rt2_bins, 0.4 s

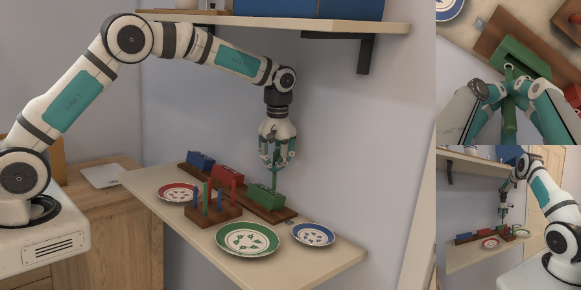R 688 -148 141, 7 0 -100, 32 95 2, 7, tips 0 -10 147, 11 -3 146, 7 10 147, -7 10 147, -10 -3 147. Base. Camera -74 -838 534, 59 74 -32, 79 -61 4

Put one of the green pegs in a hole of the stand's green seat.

0 128 128 121 128 128 128 255 128 128 128 128 127 129 128 128 128 128 128 128 127 127 129 128 128 128
